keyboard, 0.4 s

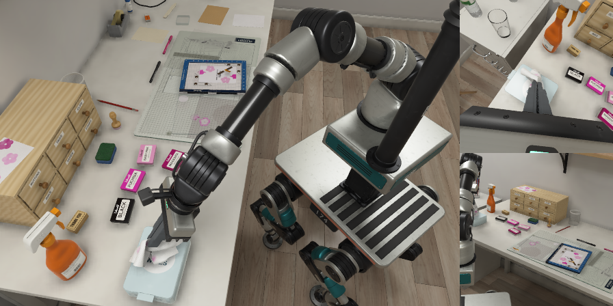R -177 752 335, -47 88 -10, -23 -1 97, 2. Camera 900, 0 79 62, 100 0 0

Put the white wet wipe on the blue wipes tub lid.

> a1 f44 s4 x1
